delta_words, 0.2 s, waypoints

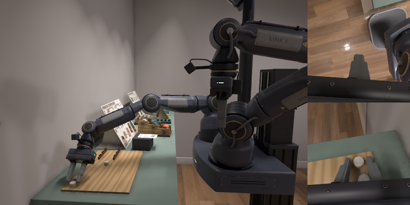R -324 409 777, -13 71 -69, -98 0 18, 33. L 178 122 528, 0 100 0, 42 0 91, 0. Base. Camera 444, 0 13 99, 100 0 0

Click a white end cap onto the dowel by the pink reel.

R down 9 near 4 tipaway 0 L right 0 open 1 B500500500
